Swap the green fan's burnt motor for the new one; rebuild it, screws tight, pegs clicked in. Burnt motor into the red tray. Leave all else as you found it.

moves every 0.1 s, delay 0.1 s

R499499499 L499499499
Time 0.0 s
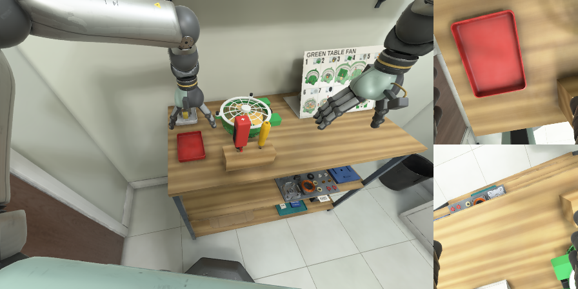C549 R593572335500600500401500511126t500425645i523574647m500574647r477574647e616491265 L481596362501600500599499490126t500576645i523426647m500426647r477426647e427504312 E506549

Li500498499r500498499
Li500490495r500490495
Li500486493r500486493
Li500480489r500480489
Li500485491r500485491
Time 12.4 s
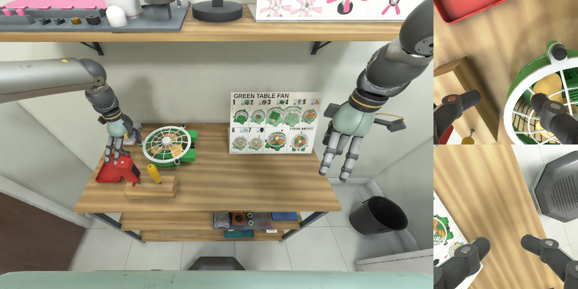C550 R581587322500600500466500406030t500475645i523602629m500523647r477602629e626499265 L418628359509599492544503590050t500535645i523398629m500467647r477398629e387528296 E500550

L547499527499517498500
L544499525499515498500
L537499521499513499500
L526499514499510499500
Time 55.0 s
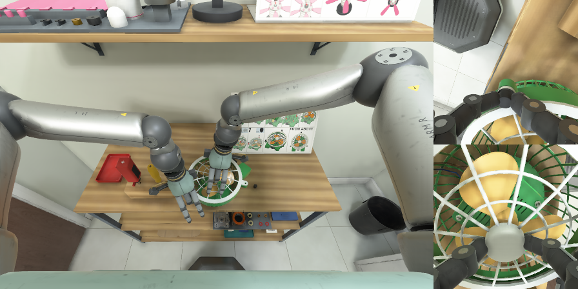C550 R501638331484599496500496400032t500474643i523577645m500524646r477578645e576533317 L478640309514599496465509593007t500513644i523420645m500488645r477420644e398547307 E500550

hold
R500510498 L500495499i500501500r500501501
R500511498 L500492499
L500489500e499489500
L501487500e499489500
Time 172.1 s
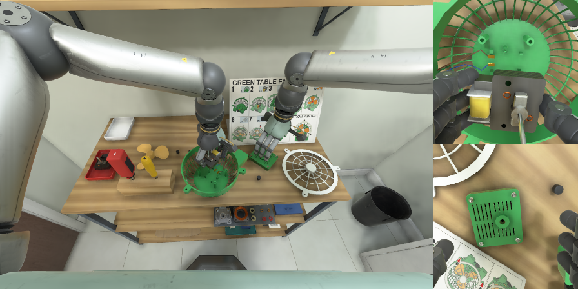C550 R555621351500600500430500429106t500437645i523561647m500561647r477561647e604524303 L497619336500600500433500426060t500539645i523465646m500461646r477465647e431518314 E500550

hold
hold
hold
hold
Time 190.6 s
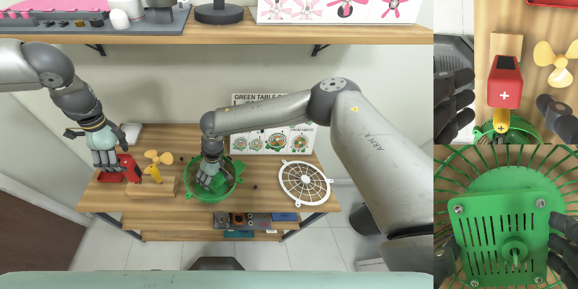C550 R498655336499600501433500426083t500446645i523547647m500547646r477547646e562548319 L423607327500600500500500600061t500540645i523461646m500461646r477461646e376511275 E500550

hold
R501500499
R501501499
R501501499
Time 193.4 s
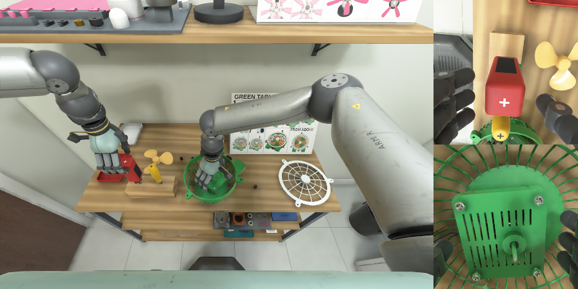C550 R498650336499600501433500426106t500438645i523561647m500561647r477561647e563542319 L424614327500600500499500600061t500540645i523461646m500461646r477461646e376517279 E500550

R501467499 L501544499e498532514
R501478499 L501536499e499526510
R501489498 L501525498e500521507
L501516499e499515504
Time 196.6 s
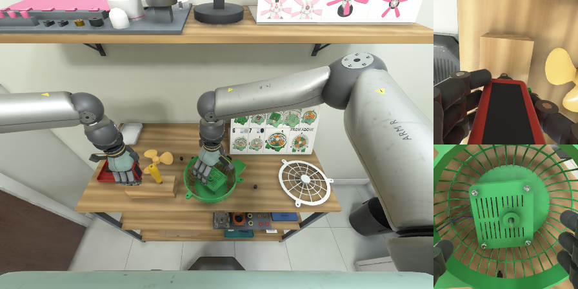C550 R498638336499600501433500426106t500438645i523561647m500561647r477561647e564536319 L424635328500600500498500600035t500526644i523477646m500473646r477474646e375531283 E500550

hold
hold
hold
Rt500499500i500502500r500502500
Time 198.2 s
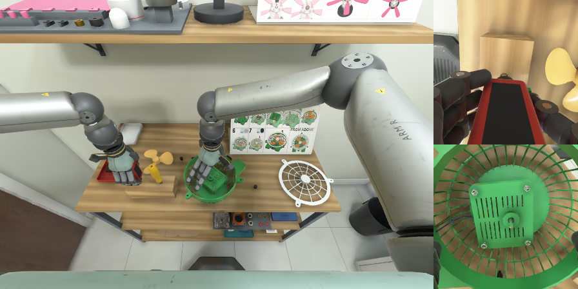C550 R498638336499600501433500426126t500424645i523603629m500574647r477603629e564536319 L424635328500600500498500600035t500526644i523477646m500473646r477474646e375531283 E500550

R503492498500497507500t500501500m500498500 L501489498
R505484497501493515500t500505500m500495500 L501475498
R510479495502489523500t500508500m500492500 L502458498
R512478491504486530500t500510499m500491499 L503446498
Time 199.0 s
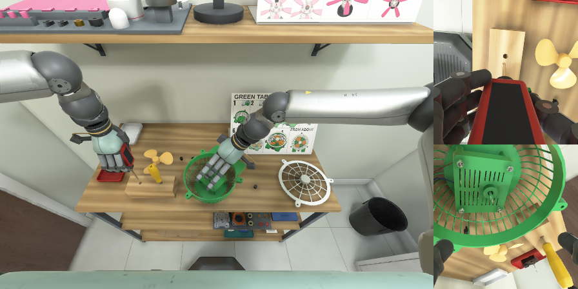C550 R501625332445584501462477410103t500438645i523603629m500559646r477603629e608543305 L426608327500600500499500600035t500526644i523477646m500473646r477474646e374518277 E500550

R510480493513489535500t500507500m500494501 L520447499500500500500e522456495
R509480492514490534500m500499500 L523451499e523462497
R508481492515492533500t500501501i500499501m500490500r500499501 L533463499e526472506
R508483493514495532500t500497500i500500499m500499500r500500499 L543478499500500500500e531477514
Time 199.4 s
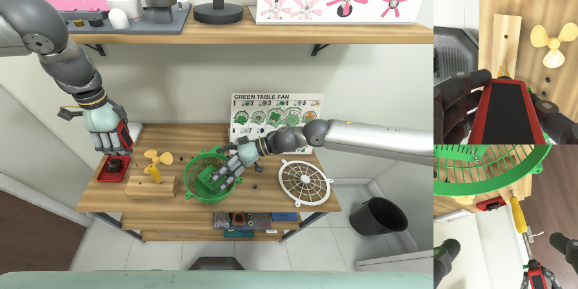C550 R504614329409541501492485401089t500445645i523603629m500552647r477603629e630559284 L436584327500600501498499600035t500526644i523477646m500473646r477474646e385498276 E500550

R506487495512497526500t500500499 L549495500e533483520
R505491496509498519500t500503499i500501499m500501500r500501499 L551509500501500500500e533492526
R501495497505499511500t500510500i500501499m500486499r500501499 L549520499e532501530
Rt500502500i500503497m500501500r500503497 L548525498e533505531
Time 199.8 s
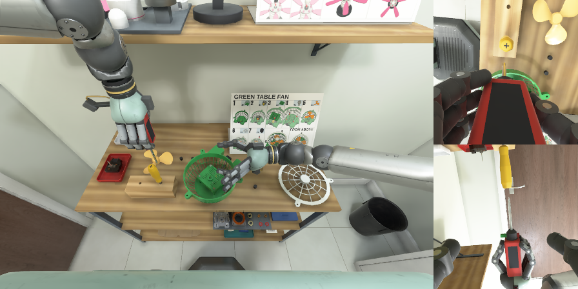C550 R506609327401510501499499400087t500445645i523600632m500549647r477600632e631565280 L454583327500600501498499600035t500526644i523477646m500473646r477474646e396493283 E500550

R498499498t500501500i500504496m500504500r500504496 L547526498e535508530
Ri500504496r500504496 L546525498501501499500e537509529
L543523498e536510526
L539520498501500499500e533511522
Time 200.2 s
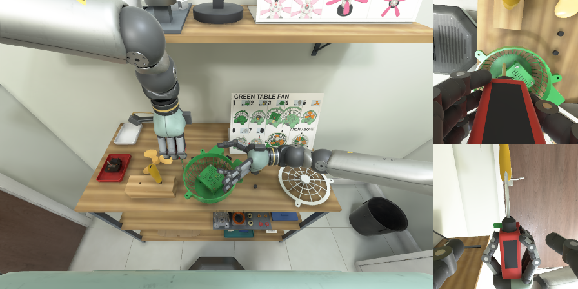C550 R506608327400506501500500400083t500448645i523599632m500549647r477599632e631566279 L475594327500600501499499600035t500526644i523477646m500473646r477474646e412496296 E500550

L527515499e524509514
L515508499
L505502499
hold
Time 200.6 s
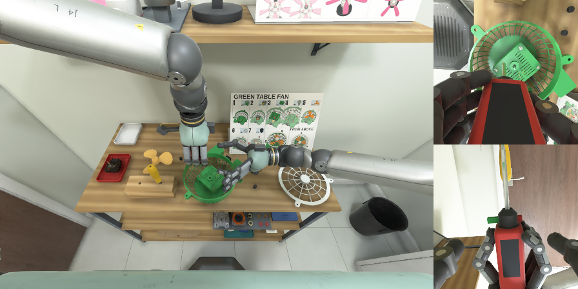C550 R506608327400506500500500400084t500448645i523599632m500550647r477599632e631566279 L488601327500600502499498600035t500526644i523477646m500473646r477474646e422499302 E500550

hold
hold
hold
hold
hold
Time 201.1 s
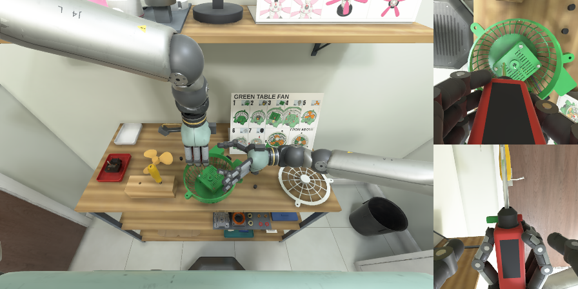C550 R506608327400506500500500400084t500448645i523599632m500550647r477599632e631566279 L489602327500600502499498600035t500526644i523477646m500473646r477474646e423499302 E500550

R498500498
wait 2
R499499499
hold
R493500498
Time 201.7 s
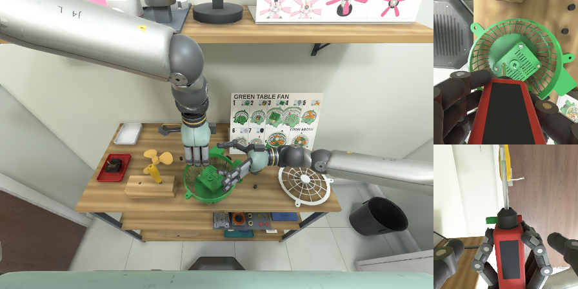C550 R506608327400506500500500400084t500448645i523599632m500550647r477599632e631566279 L488602327500600502499498600035t500526644i523477646m500473646r477474646e423499302 E500550

R481501497
R470502495
R464503495 L499499499
R468503494e482508518
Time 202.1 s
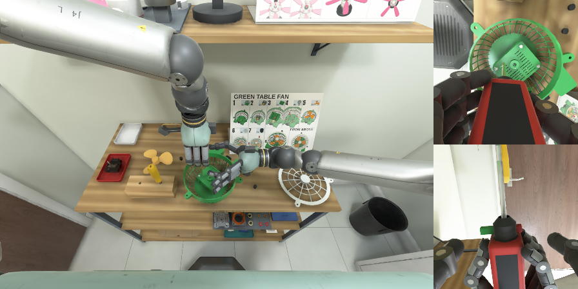C550 R495609326400506500500500400084t500448645i523599632m500550647r477599632e626570285 L489602327500600502499498600035t500526644i523477646m500473646r477474646e423499302 E500550

R478502491
R490501489
R497499487
R500499488
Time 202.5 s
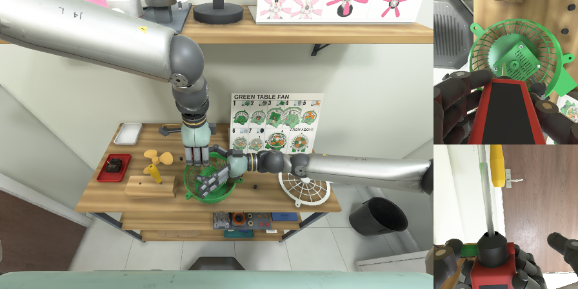C550 R490611322400507501499501400085t500447645i523599632m500550647r477599632e623572287 L489602326500600502499498600035t500526644i523477646m500473646r477474646e423499302 E500550

R500499490t500503500
R501500500
R503500511
R513498515
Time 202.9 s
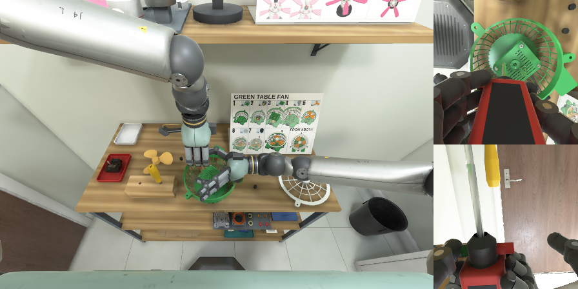C550 R490611322400507500500500400084t500448645i523599632m500550647r477599632e623572287 L489602327500600502499498600035t500526644i523477646m500473646r477474646e423499303 E500550

R529497509
R536497502
R529497498
R518497499
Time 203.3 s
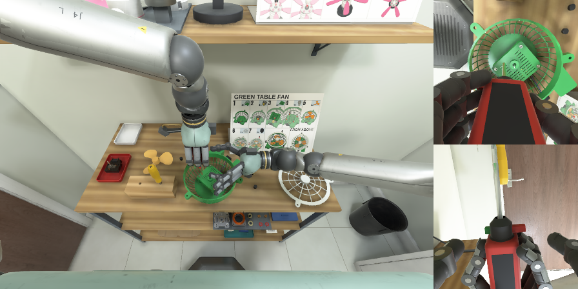C550 R503610325400507501499500400084t500449645i523599632m500550647r477599632e630568280 L489602327500600502499498600035t500526644i523477646m500473646r477474646e423499303 E500550

R506499500
hold
hold
R499499498
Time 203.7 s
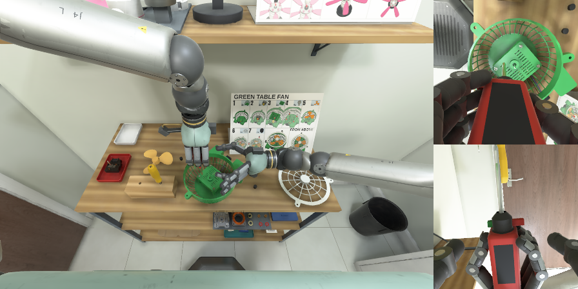C550 R505610325400506500500500400084t500449645i523599632m500550647r477599632e631568279 L489602327500600502499498600035t500526644i523477646m500473646r477474646e423499302 E500550

R504502498499500495500t500503500i500503497m500497500r500503497 L504499500
R510507499498501488500t500506500m500494500 L513501503
R516513500497502479500t500509500m500490500e507476498 L523504507
R522518501496503472500t500510500m500489500e507469499 L533506511
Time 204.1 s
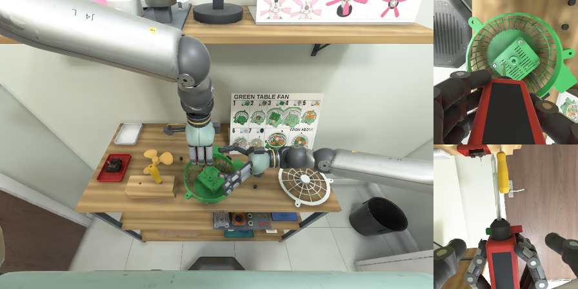C550 R508612325402519501498498400077t500452645i523599632m500546647r477599633e632565278 L493603328500600502499498600035t500526644i523477646m500473646r477474646e426500304 E500550

R526521501496505467500t500508500m500488500e503469503 L538508513
R527523500496506465500t500506500m500488500 L538508512501500499500
R526523500497506466500t500507500m500488500 L530506509
R524523500497507467500t500509500m500490500 L519503507
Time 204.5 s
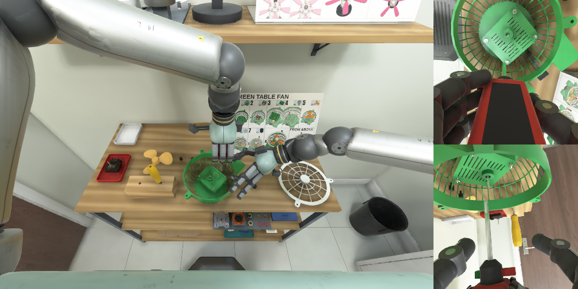C550 R521624326426567507487496401052t500461645i523599633m500531647r477599633e633550279 L510607334501600502499498600035t500526644i523477646m500473646r477474646e443505308 E500550

R520519500498506471500t500511500m500495500 L509501504
R515515500499505477500t500508500m500499500 L503499501
R508509499500503485500t500505499i500503497m500490497r500503497
R503504498t500501500i500504496m500498500r500504496
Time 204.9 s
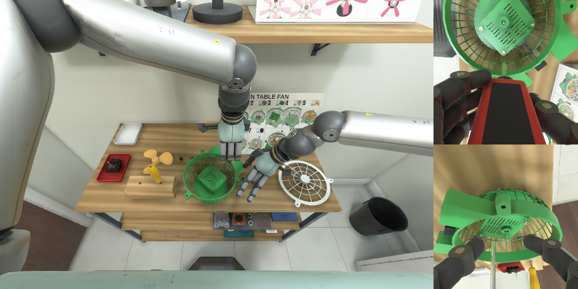C550 R530631326451586510479499402038t500470645i523599633m500525647r477599633e629545286 L513608335501600502499498600035t500526644i523477646m500473646r477474646e447506309 E500550

R500500498t500503500i500504496
Rt500505499i500504496m500496499r500504496
Rt500513497i500501499m500482494r500501499
Rt500502500i500504496m500502500r500505496
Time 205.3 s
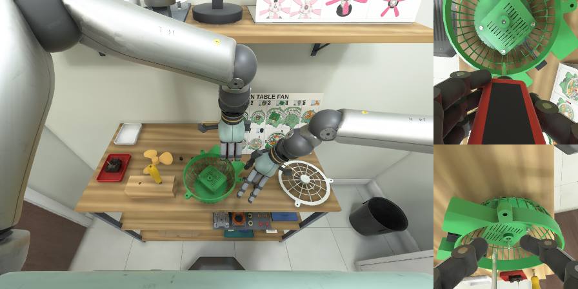C550 R530632326454588510479500402028t500474644i523598633m500520646r477598633e627545288 L513608335501600502499498600035t500526644i523477646m500473646r477474646e447506309 E500550

hold
R497499499m500511503r500506494 L498499498
Rr500503497 L498499498
Rr500503497
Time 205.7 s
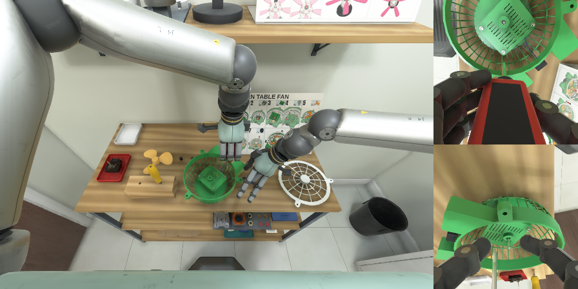C550 R530632326454588510479500402029t500476644i523597634m500522646r477601631e627545288 L513608335501600502499498600035t500526644i523477646m500473646r477474646e447506309 E500550

hold
hold
R497509499e496500505 L499510499
R495519499e493506508 L498522498
R495523500 L498526498
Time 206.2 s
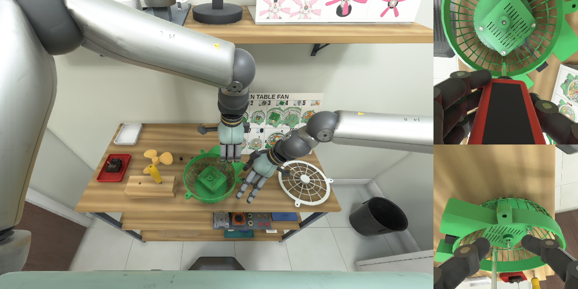C550 R529636327454588510479500402031t500475645i523597634m500523646r477601631e625546290 L512613335501600502499498600035t500526644i523477646m500473646r477474646e447509311 E500550

R495521500 L499520499
R495518499 L499511498
R495514499 L499502498500501500500
R496513498
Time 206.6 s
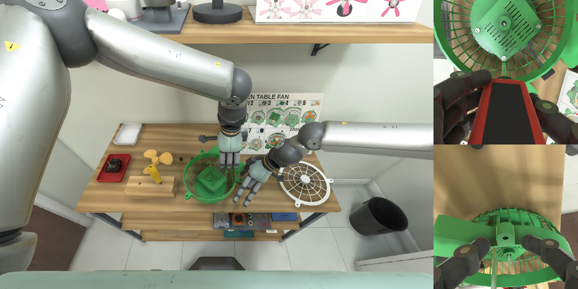C550 R527644327454588510479500402031t500475645i523597634m500523646r477601631e623550292 L512619335501600502499498600035t500526644i523477646m500473646r477474646e448512312 E500550

R496510499
R497506500
hold
hold
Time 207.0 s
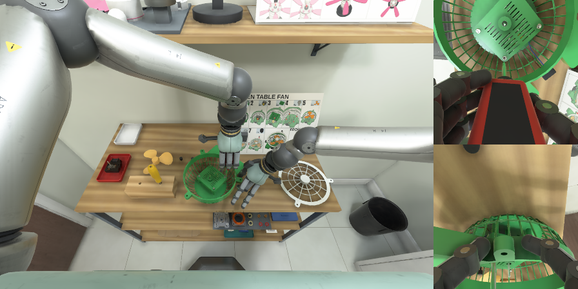C550 R526647327454588510479500402030t500475644i523597634m500523646r477601631e622552293 L512619335501600502500498600035t500526644i523477646m500473646r477474646e448512312 E500550

hold
hold
Rt500499501
R500499499
L500498499
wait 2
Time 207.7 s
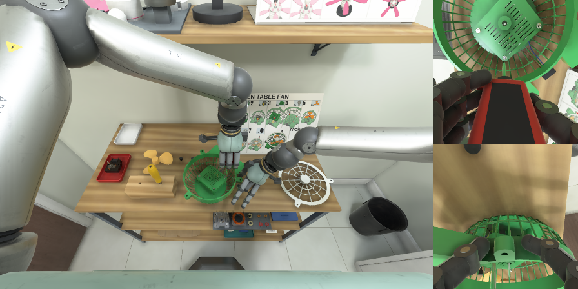C550 R526647327454588510479500402031t500475645i523597634m500523646r477601631e622552293 L513619335501600502500498600035t500526644i523477646m500473646r477474646e448512312 E500550

hold
Rt500504500m500497500r500502498
Rt500506499m500495500
hold
Rt500506500m500495500
Rm500495500
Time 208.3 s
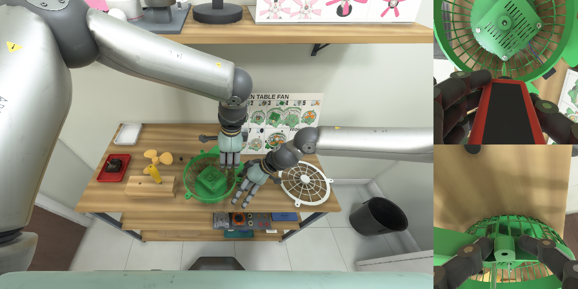C550 R526647327454588510479500402022t500479645i523597634m500519646r477600632e622552293 L513619335501600502500498600035t500526644i523477646m500473646r477474646e448512312 E500550

Rt500499500m500495500
Rt500499500m500495500
Rt500507498m500492497
Rt500520492i500502498m500476488r500499500
Rt500529485i500499501m500463476r500497503
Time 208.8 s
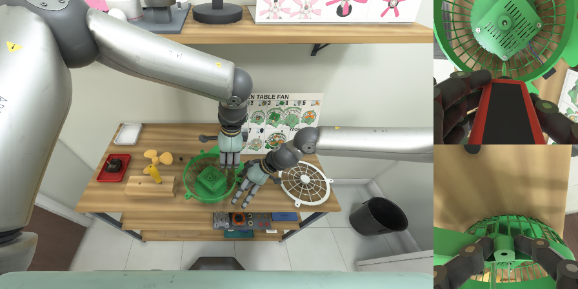C550 R526647327454588510479500402016t500481645i523597634m500514646r477600632e622552293 L513619335501600502500498600035t500526644i523477646m500473646r477474646e448512312 E500550

Rt500531483i500496503m500460472r500495504
Ri500496503m500460473r500495504
Ri500495503r500495504
Ri500495504r500495503 Lt500458476i500523492m500526491r500526490
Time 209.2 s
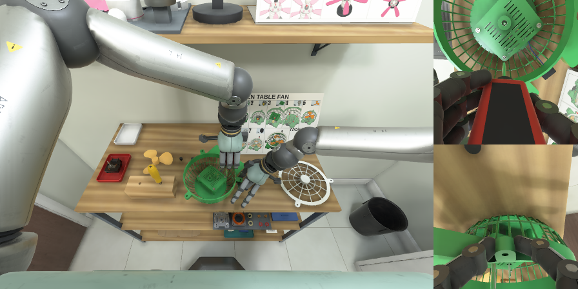C550 R526648327454588510479500402013t500483644i523593637m500514646r477594637e622552293 L513619335501600502500498600035t500526644i523477646m500473646r477474646e448512312 E500550

Ri500494504
Ri500494504r500497502 L497499498
Ri500497502r500494503 L494502499500499500500
L493504499
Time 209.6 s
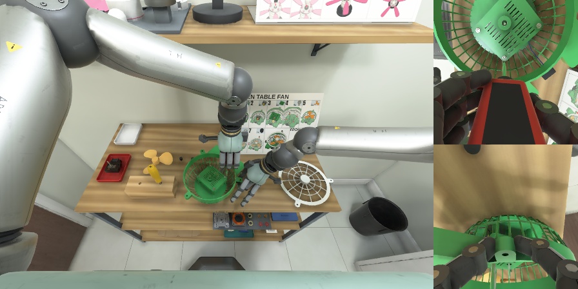C550 R526648327454588510479500402013t500483644i523587641m500514646r477589640e622552293 L513619335501600502500498600035t500526644i523477646m500473646r477474646e448512312 E500550

L495505499
Rr500495502 L498504498
Rr500495502 L499504498
L500504499
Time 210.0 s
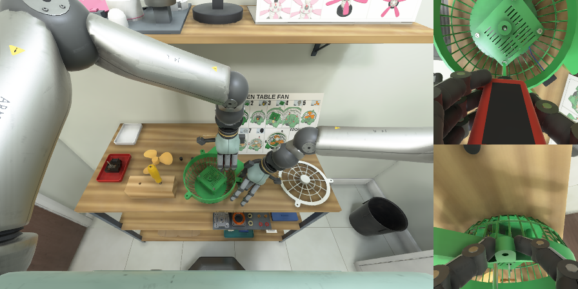C550 R526648327454588510479500402013t500483644i523586642m500514646r477581643e622552293 L511622335501600502499498600035t500526644i523477646m500473646r477474646e447514313 E500550

L499503499
L498504498
L499505499
L499506499
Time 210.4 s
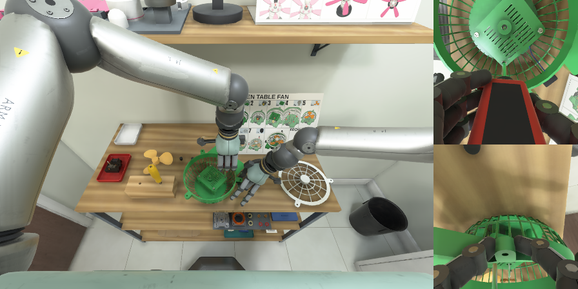C550 R526648327454588510479500402013t500483644i523586642m500514646r477579644e622552293 L511623335501600502499498600035t500526644i523477646m500473646r477474646e448515313 E500550

hold
hold
hold
L498505498
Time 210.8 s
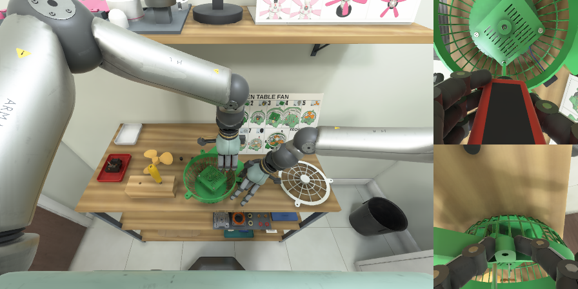C550 R526648327454588510479500402013t500483644i523586642m500514646r477579644e622552293 L511623336501600502499498600035t500526644i523477646m500473646r477474646e448515313 E500550

hold
hold
hold
L498505498
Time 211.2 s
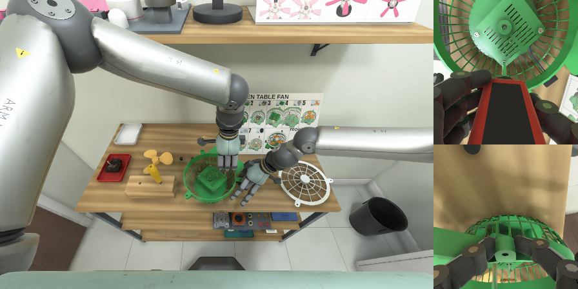C550 R526648327454588510479500402013t500483644i523586642m500514646r477579644e622552293 L511623335501600502499498600035t500526644i523477646m500473646r477474646e448515313 E500550

hold
Le503501500
hold
L499505499
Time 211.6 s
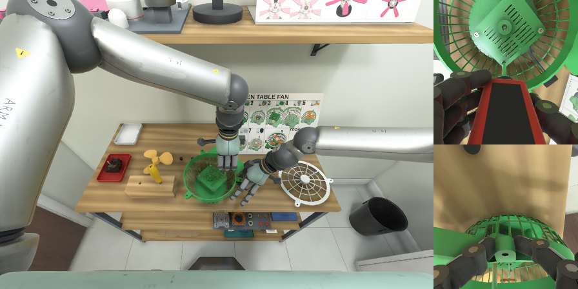C550 R526648327454588510479500402013t500483644i523586642m500514646r477579644e622552293 L511623335501600502499498600035t500526644i523477646m500473646r477474646e448514313 E500550

hold
L498505498
L498505498
hold
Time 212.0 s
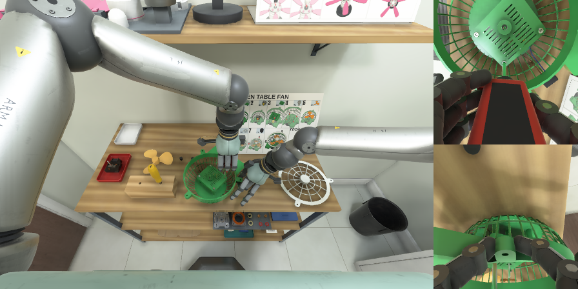C550 R526648327454588510479500402013t500483644i523586642m500514646r477579644e622552293 L511623335501600502499498600035t500526644i523477646m500473646r477474646e448514313 E500550

hold
hold
hold
L498505499
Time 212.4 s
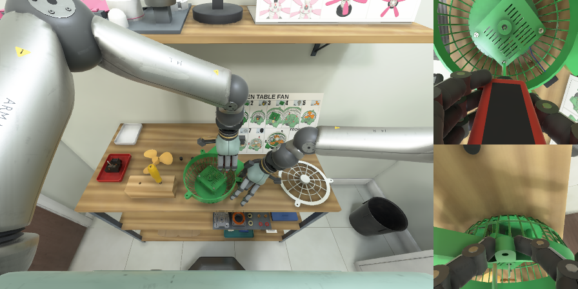C550 R526648327454588510479500402013t500483644i523586642m500514646r477579644e622552293 L511623335501600502499498600035t500526644i523477646m500473646r477474646e448514313 E500550

hold
L498505498
hold
hold
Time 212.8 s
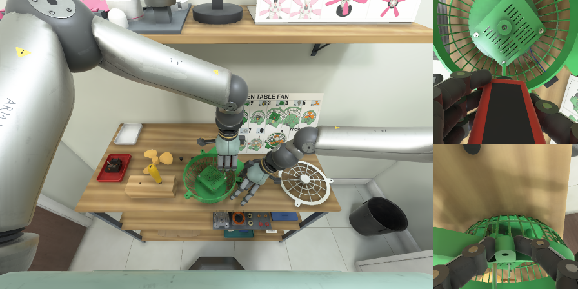C550 R526648327454588510479500402013t500483644i523586642m500514646r477579644e622552293 L511624335501600502499498600035t500526644i523477646m500473646r477474646e448514313 E500550

hold
L499505498
hold
Rt500529485m500459472r500499501
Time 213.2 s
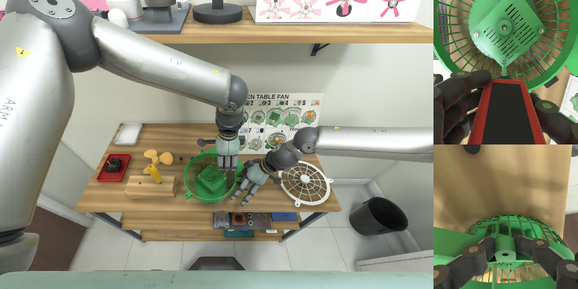C550 R526648327454588510479500402013t500483644i523586642m500514646r477579644e622552293 L511624335501600502499498600035t500526644i523477646m500473646r477474646e448515313 E500550

hold
hold
L498504499
hold
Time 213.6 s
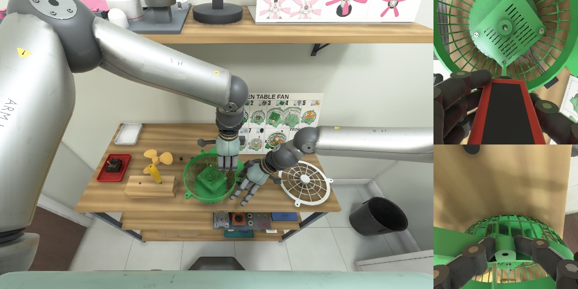C550 R526648327454588510479500402013t500483644i523586642m500514646r477578645e622552293 L511624335501600502498498600035t500526644i523477646m500473646r477474646e448515313 E500550

hold
hold
L499504497
hold
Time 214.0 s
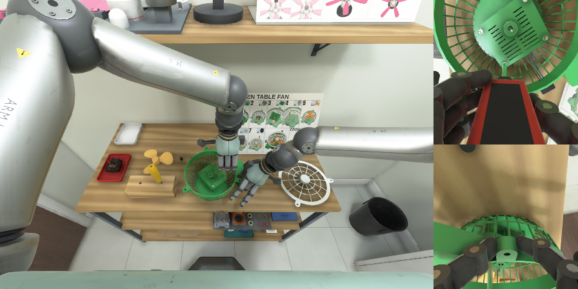C550 R526648327454588510479500402013t500485644i523586642m500515646r477578645e622552293 L511624336502600503497497600035t500526644i523478646m500473646r477474646e448515313 E500550

R501498501500500499500
hold
hold
L498503496499497501500
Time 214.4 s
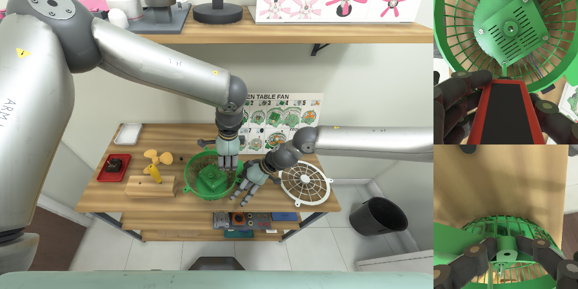C550 R526647327454588509478499402013t500485644i523586642m500515646r477578645e622552294 L511624336502600503497497600035t500526644i523478646m500473646r477474646e448515313 E500550

L498502496499492501500
L498501497499490500500
L498499497499491500500
L498497497499495501500
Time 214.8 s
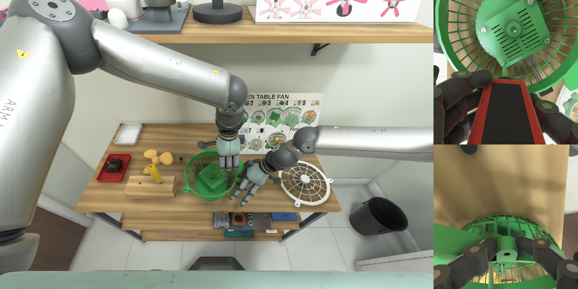C550 R526647327454588509478499402013t500485644i523586642m500515646r477578645e622552293 L511624336502600503484497599035t500526644i523478646m500473646r477474646e447516313 E500550

L499494497
Rt500527486m500457470 L499488497
L497484498
L492485505499502500500
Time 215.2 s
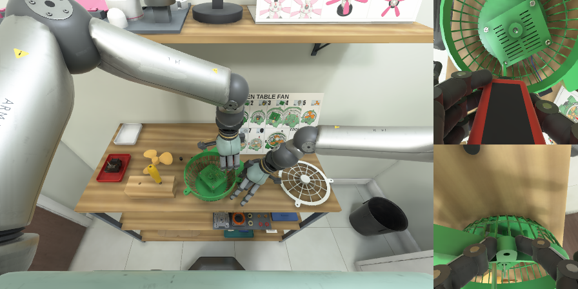C550 R526647327454588510479499402013t500484644i523586642m500515646r477578645e622552293 L511621335501600502481498598035t500526644i523478646m500473646r477474646e446514312 E500550

L485488513500505500500
R499499499 L474492523500508500500
L468497528500510500500
L472501525500509500500
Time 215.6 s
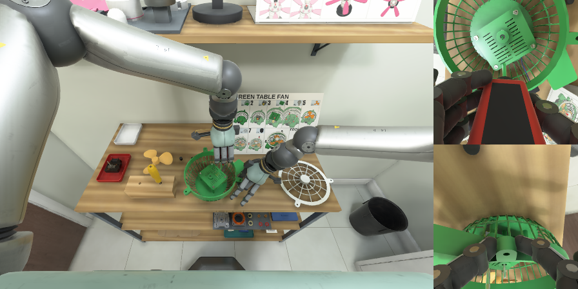C550 R526647327454588510479499402013t500484644i523586642m500515646r477578645e622552293 L505617341501600502488498599035t500526644i523478646m500473646r477474646e442512312 E500550

L480503517500507500500
L490502508e499500500
hold
hold
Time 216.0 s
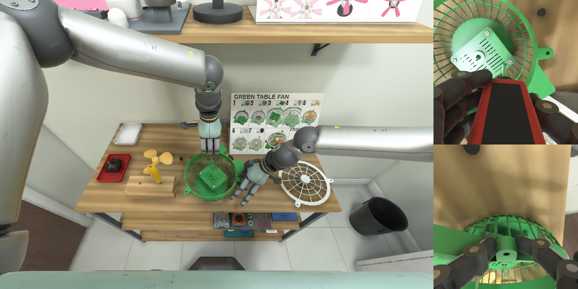C550 R527647327454588509479499402013t500484644i523586642m500515646r477578645e622552293 L496619349501600502498498600035t500526644i523478646m500473646r477474646e438512311 E500550

hold
L500501503500501500500
L501504507500502500500
L501506505
